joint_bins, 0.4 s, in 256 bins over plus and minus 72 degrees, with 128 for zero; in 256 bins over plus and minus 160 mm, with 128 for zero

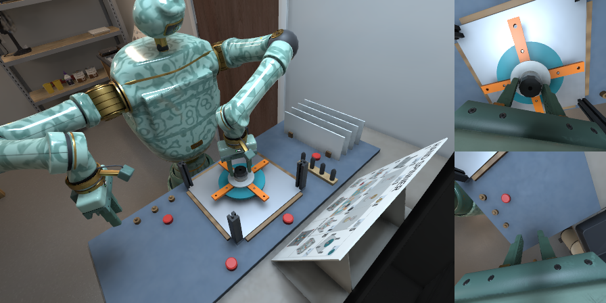R joints 129 76 -108 117 -119 117 -68, 422 -373 999, 0 1 -100, 94 -35 0, 30. L joints 117 9 -112 97 -99 82 -149, 454 -4 908, 0 0 -100, -47 -88 0, 48. Torso joints 258. Base. Camera 893 -313 1452, -65 40 -65, 62 78 -13

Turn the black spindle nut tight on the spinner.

128 128 128 128 128 128 128 70 123 130 134 128 121 135 212 112 129 128 128 128
